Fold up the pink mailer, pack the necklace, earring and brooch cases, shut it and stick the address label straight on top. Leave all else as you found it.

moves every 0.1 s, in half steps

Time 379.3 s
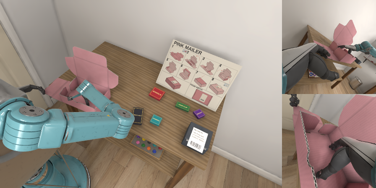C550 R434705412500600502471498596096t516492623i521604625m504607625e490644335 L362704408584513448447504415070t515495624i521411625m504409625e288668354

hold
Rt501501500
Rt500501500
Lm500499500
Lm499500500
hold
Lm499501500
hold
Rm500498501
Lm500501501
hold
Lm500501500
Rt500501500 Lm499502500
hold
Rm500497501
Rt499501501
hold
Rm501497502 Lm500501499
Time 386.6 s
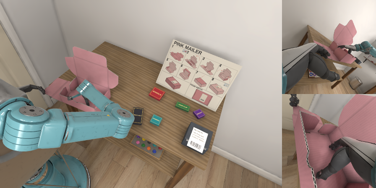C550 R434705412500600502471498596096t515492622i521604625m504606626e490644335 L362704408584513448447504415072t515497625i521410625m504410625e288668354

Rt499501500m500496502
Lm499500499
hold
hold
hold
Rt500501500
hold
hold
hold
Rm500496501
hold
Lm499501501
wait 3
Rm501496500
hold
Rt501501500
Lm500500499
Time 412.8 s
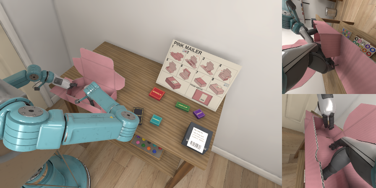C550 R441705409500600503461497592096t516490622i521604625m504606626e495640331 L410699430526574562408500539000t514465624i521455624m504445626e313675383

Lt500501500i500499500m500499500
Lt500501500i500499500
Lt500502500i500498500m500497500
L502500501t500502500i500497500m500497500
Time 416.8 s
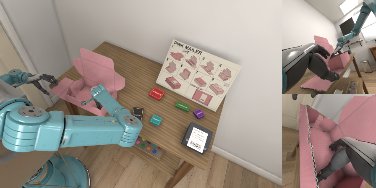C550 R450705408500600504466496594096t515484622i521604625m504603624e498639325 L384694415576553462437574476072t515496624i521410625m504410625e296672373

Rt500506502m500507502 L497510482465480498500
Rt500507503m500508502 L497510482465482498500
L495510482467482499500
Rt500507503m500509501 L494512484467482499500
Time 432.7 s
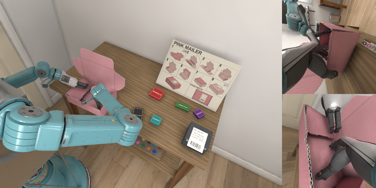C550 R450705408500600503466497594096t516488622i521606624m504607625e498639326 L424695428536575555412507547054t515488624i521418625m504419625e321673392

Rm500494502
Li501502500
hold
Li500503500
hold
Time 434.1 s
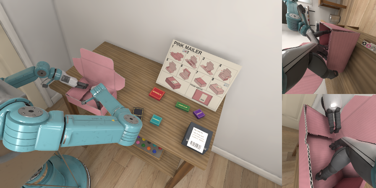C550 R450705408500600503465497594096t516488622i521606624m504607625e498639326 L423695428536575555412507547054t515488624i521419626m504419625e321673392

hold
Rm500493502
hold
Li500503500
hold
hold
Li500504501
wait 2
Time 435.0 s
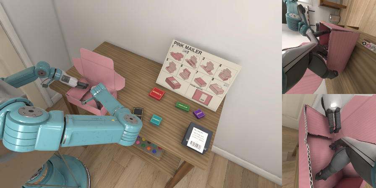C550 R450705408500600503465497594096t516488622i521606624m504607625e498639326 L423695429536575555412507547054t515488624i521419626m504419625e321673392

hold
Rm500492502
hold
hold
hold
Li500503499
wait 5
Li500503500
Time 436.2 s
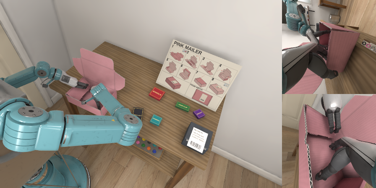C550 R450705408500600503465497594096t516488622i521606624m504607625e498639326 L423695429536575555412507547054t515488624i521419625m504419625e321673392

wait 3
Lm500501500
L506508502501498504500t500497500
L508514500502494509500t500493500i500505500m500502500
L508518500504492509500
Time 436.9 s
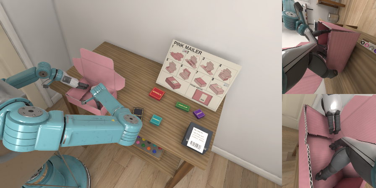C550 R450705408500600503465497594096t516488622i521606624m504607625e498639326 L424696429532576557411503545048t515484624i521422625m504420625e323674391

L506518500502492509500t500494499i500504500m500503499
L501516502503496505500t500495499i500504500m500504499
L499514504t500496500i500504500
L496514505502500501500t500497500i500504500m500503500
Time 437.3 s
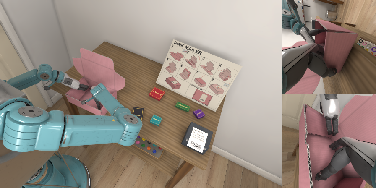C550 R450705408500600503465497594096t516488622i521606624m504607625e498639326 L424698428528576559410500543039t515479624i521425625m504424624e325674389

Rm500492503 L496514505502500501500t500497500i500504500m500503500
L494512505502500499500t500496500i500504500
L494510507502500499500m500503501
L494508507t500496499i500504499m500503500
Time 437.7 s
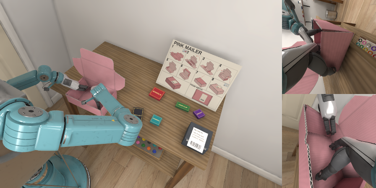C550 R450705408500600504465497594096t516488622i521606624m504606626e498639326 L423700429529574560410500543033t515475624i521428625m504427625e323675389

L494504507t500495499i500506499m500504500
L496502505t500494499i500507499m500504499
L496500505t500495499
Rm500492502 Lt501495499i500508499m500503500
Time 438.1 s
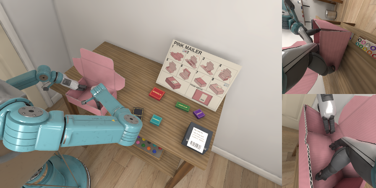C550 R450705408500600504465497594096t516488622i521606624m504606626e498639326 L422700429529574560410500543024t515469623i521430625m504431624e322674389

Lt501494499i500508499m500503500
R501502502500500500500 L501502502t501494499i500509499m500503500
Lt500493498i500510498m500503499
Lt501491497i500512497m500504499
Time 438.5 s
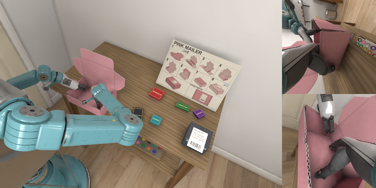C550 R450705409500600504465496594096t519490623i521606624m504601627e498639326 L422700430529574560410500543021t515468623i521432625m504434624e322675389

Rt500501499m500501499 Lt501489497
Rt499502500m500502499 Lt501487496i500512497
Rt498502500m500503499 Lt501486496m500503500
Rm500504499 Lt501485496i499513497
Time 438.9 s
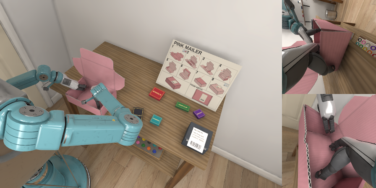C550 R450705409500600504465497594096t518491622i521606624m504603626e498639326 L422700430529574560410500543019t516468623i521433625m504435624e322674389

Rm500504499 Lt502484495i499514496m500504499
Rt498501500 Lt502482494i499515496m500505498
R502516494498500499500 L500502500t502481493i500515495
R501536488494502500500 L496500501t502480493i500516496
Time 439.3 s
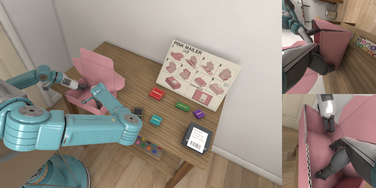C550 R450705409500600503466498594096t517491622i521606624m504606625e498639326 L422700430529574560410500543018t516468623i521433625m504436624e321674389

R503546484492502500500 L495498503t502479492i500516495m501505498
R503546482494502500500 L497498503t502479492i499518494
R505546483 L499496504t502479492i499519494m501507498
Rm500499502 Lt502478491i499520493m500507498
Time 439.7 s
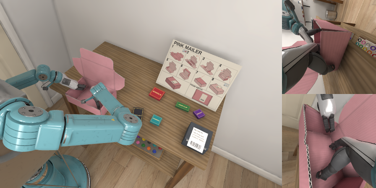C550 R450705408500600501466499594096t516492622i521606624m504607624e497639327 L421700430529575560410500543017t516466623i521433626m505436625e321674389

Rt500501500 L499494502t502477491
Rm500498503 Lt502477490i499521493m500508497
Lt502476490
Lt502474489i499524492m500510497
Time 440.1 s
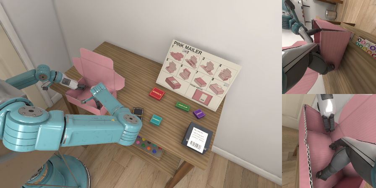C550 R450705408500600502466498594096t516492622i521606624m504608625e497639327 L421700430529575560410500543014t516465623i521435625m504437624e321674389

Lt503473488m500510497
Lt503472487i500522491
Rm500497502 Lt503471487i500520492m501509497
Lt503472486m500508497
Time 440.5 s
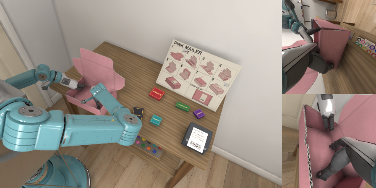C550 R450705408500600502466498594096t516491622i521606624m504607625e497639326 L420700430528574561410500543004t517461622i522443624m505442624e321674390

Rm500497503 L505494497
Lt502471485i497517493m500508497
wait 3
Rm500497502
hold
Rt501501500
hold
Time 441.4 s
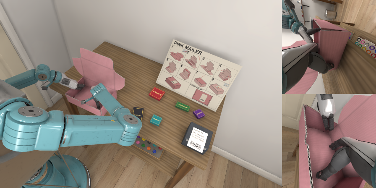C550 R450705408500600503466497594096t516491622i521606624m504607626e497639326 L420700430528575560410500543004t516461623i519443624m504442624e321674390

hold
Rm500496501
Rt501501501
hold
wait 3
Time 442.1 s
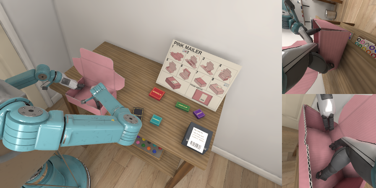C550 R449705408500600502466498594096t516491622i521606624m504607625e497639327 L420700430528575560410500543004t516461623i519443624m504442624e321674390

hold
hold
hold
hold
hold
Rm501496503
hold
hold
Rt501501500
Rm500496502
hold
hold
hold
hold
Lt502471484
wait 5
Rm500496501
hold
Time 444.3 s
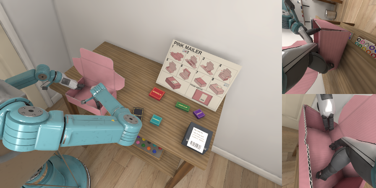C550 R450705408500600503466497594096t516491622i521606624m504607625e497639326 L420700430528575560410500543004t515461622i519443624m504442624e321674390

hold
hold
hold
R505544485 L506500500t500477489i501514494m500507497
R505540485 L506508500t500480492i501511496m500505498
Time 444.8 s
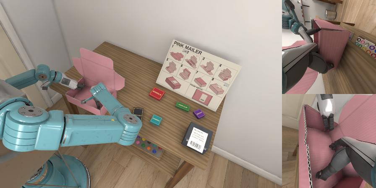C550 R450705408500600502466498594096t516491622i521606624m504607625e497639327 L420700430528574560410500543004t515461622i520443624m504442624e321674389

R505538485 L504514499t499483493i501509497m500504498
R505534485t502501500m500495503 L504520499t499484494i500507498m501503499
R504530487m500494503 L504526499t500485494i500506498
R504528487 L506530500t501487495i500505498
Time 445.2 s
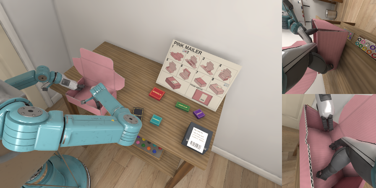C550 R450705408500600502466498594096t516493622i521606624m504609625e498639326 L420701430529574561410501543004t511461622i521443625m504442624e320674389

R503528488 L506532502t504487495m500503499
Rm501492502 L504530501t506487496i500504499m500502499
L504530501t507488497i500507498m500502499
Rm501491502 L504528501499500504500
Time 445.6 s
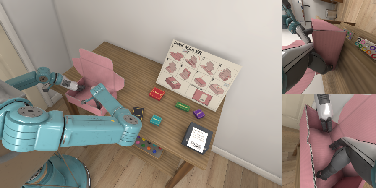C550 R450705408500600502466498594096t516493622i521606624m504609626e498639326 L421703430529574560409501542005t510463623i521444624m504443624e320674388

hold
Rm501490501 Lt506487496i499505498
hold
Rm501489501
